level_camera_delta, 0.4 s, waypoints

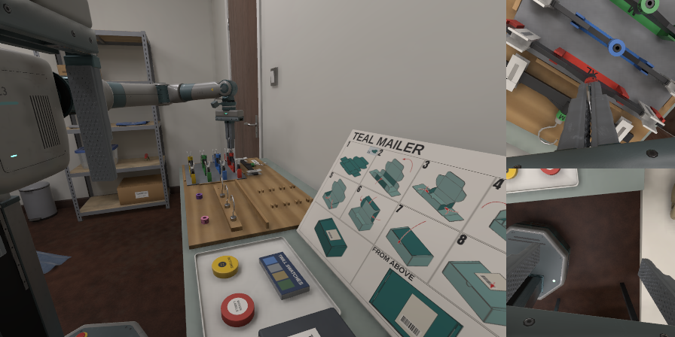R -166 75 188, 0 100 0, 6 0 -100, 128. L -111 223 1119, 0 100 0, -86 0 52, 3. Base. Camera 352, -1 29 96, 100 3 0

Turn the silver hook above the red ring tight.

R500500500 L500500501499612499497 B500500500
